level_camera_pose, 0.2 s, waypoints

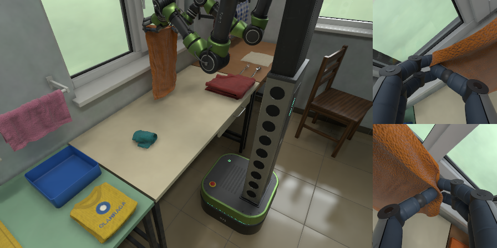R -92 381 1429, -71 50 49, 8 -64 76, 0, tips 0 -5 140, 12 11 146, -12 12 146. L -220 336 1245, -72 47 50, 68 63 39, 0, tips 0 2 141, 12 -8 145, -12 -2 143. Base. Camera 979, -2 62 78, 100 3 0
R477595607429550549508436576000t500500500i500500500m500500500 L445584561428547550568563539000t500500500i500500500m500500500 B500500500

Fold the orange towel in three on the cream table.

R477595607429550550507436576000t500515492i500482491m500481491 Lt500484490i500518491m500511494
